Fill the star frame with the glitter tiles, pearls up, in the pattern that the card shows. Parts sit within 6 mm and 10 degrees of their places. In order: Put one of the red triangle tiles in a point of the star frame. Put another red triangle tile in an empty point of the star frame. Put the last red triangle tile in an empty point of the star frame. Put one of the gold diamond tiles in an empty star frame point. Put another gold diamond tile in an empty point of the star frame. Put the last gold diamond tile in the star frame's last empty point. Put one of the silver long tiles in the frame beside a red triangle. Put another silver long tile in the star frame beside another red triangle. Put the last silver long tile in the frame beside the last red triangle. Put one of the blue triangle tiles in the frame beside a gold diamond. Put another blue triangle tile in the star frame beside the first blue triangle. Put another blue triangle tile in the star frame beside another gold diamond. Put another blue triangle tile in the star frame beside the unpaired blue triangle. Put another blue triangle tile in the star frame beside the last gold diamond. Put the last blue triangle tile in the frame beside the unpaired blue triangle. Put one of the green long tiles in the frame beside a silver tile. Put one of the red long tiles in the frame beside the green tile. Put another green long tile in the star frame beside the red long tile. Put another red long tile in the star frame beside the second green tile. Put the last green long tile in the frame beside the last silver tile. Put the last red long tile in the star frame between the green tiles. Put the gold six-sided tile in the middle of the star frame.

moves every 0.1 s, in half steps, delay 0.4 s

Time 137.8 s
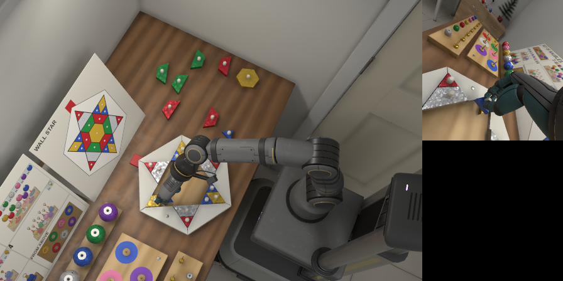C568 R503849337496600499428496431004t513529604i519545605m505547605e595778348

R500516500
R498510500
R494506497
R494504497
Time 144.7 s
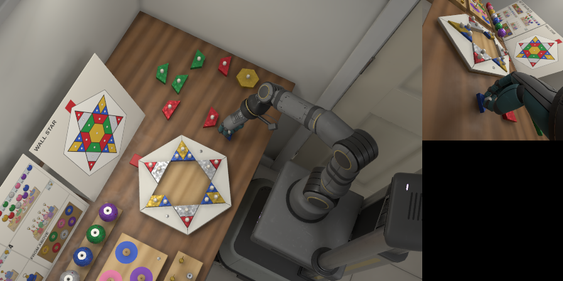C568 R550859395500600501406500467005t513530604i520546605m506548605e615774351

R489454491498506500500t501509497
R474460479500516500500
R455470460500528500500
R435480441500542500500
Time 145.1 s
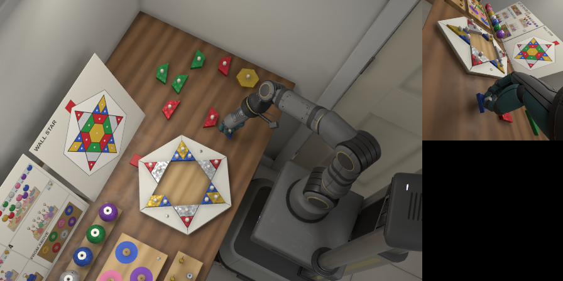C568 R550854395500600501406500467004t513530604i520546605m505548605e617774350

R417486425500554500500
R406490416500560502500
R402492411502564502500
R402496411502562502500
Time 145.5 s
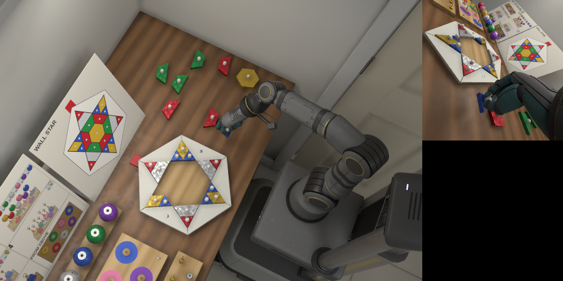C568 R546847391500600501403501476004t513530604i520546605m505547605e622774347

R406500414502562502500
R408504414500560502500
R406506414500560502500
R404504415501562504500
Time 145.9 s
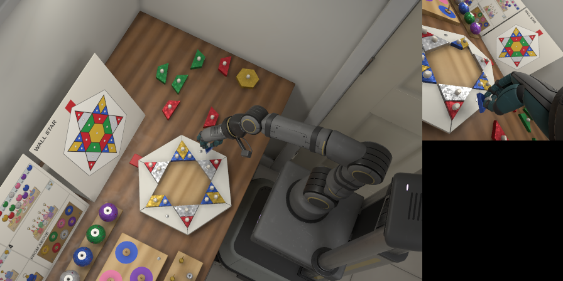C568 R530845376501600501401501511004t513530604i520546605m505547605e623774343

R409504424501558504500
R423506438501550504500
R449508457501534504500
R471508474502520502500
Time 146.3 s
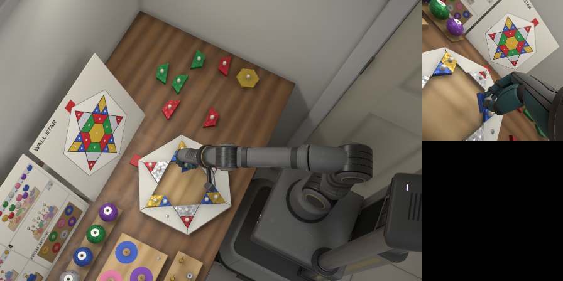C568 R514846360503600501412502547004t513530604i520546605m505547605e611774345

R487504490502510502500
hold
hold
hold
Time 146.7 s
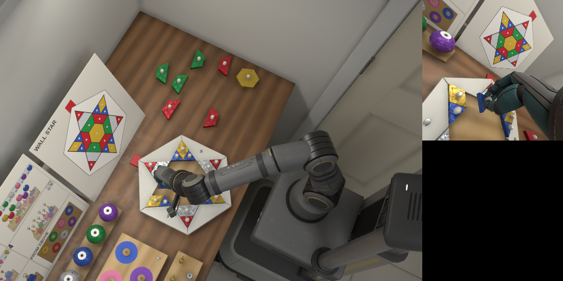C568 R499847347502600501431500573004t513530604i520546605m505547605e591780352

hold
hold
hold
R502498502
hold
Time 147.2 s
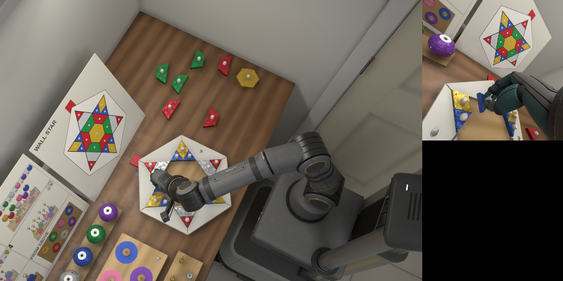C568 R498847346501600502435499576004t513530604i520546605m505547605e588781352

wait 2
R500510500500490500500
R498520498500484500500
R498526500500486500500
R500528500t500509497
R500526502
R500522500
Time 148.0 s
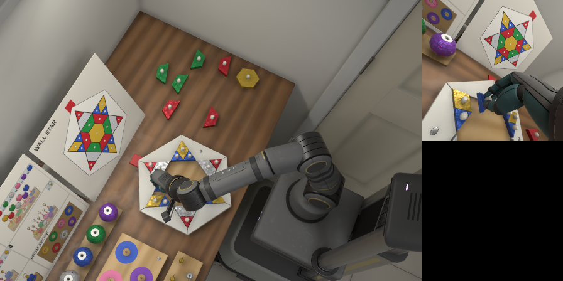C568 R498848346501600502432499573004t513530604i520546605m505547605e589781352

R500518500
R498516500
R494512499
R492508499
